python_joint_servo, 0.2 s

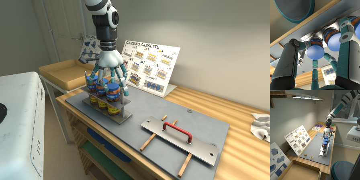R joints -37 18 125 0 37 9, 397 254 990, 0 0 -100, 89 46 0, 55, tips 0 -34 147, 97 -32 141, 21 29 147, -21 29 147, -97 -31 141. Torso joints 753. Base. Camera 227 -247 1252, 43 76 -48, 87 -49 -1
arm.servo_j([-0.644, 0.319, 2.182, 0.002, 0.642, 0.162])
arm.gripper.move(0.055)
arm.move_thumb(0.000, -0.034, 0.147)
arm.move_index(0.097, -0.032, 0.141)
arm.move_middle(0.021, 0.029, 0.147)
arm.move_ring(-0.021, 0.029, 0.147)
arm.move_little(-0.097, -0.031, 0.141)
torso.move(0.753)
base.move(0.000, 0.000, 0.000)

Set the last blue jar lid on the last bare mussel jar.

arm.gripper.move(0.063)
arm.move_thumb(0.000, -0.040, 0.147)
arm.move_index(0.100, -0.033, 0.139)
arm.move_middle(0.024, 0.034, 0.147)
arm.move_ring(-0.024, 0.034, 0.147)
arm.move_little(-0.100, -0.033, 0.139)
